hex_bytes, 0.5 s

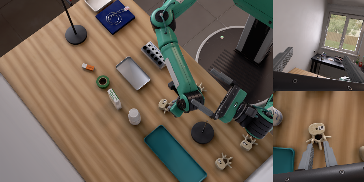R 69 1575 552, -33 91 25, 60 0 80, 22. L 153 1127 454, -81 -24 53, 55 -4 83, 110. Camera 1657, -5 93 37, 100 6 0

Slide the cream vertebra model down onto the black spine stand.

7508068968048007F3CBD80480B80B800800800000
